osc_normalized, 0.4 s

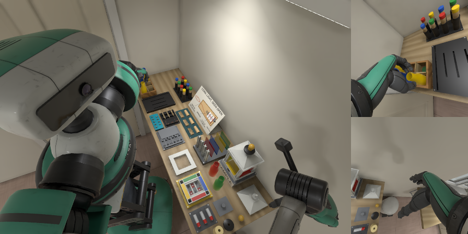R 577 -133 384, 0 0 -100, 100 0 0, 96, tips 15 -12 123, 21 106 124, 4 106 125, -13 107 122, -28 104 102. L 10 655 122, -5 4 -100, -57 -82 0, 33, tips 15 -23 125, 24 -70 125, 6 -70 125, -10 -40 61, -22 -40 54. Base. Camera 254 -248 894, -1 62 -78, 100 3 1

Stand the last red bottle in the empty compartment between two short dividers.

[0.000, 0.000, 0.000, 0.000, 0.000, 0.000, -1.00, 0.000, 0.000, 0.000, 0.000, 0.000, 0.000, 0.000, 0.000, 0.000, 0.000, 0.000, 0.000, 0.000, 0.000, 0.000, 0.189, -0.078, 0.260, 0.003, -0.001, -0.027, 0.32, 0.000, 0.000, 0.000, 0.000, 0.000, 0.000, 0.000, 0.000, 0.000, 0.002, -0.005, 0.018, 0.004, 0.006, 0.024, 0.000, 0.000, 0.000]
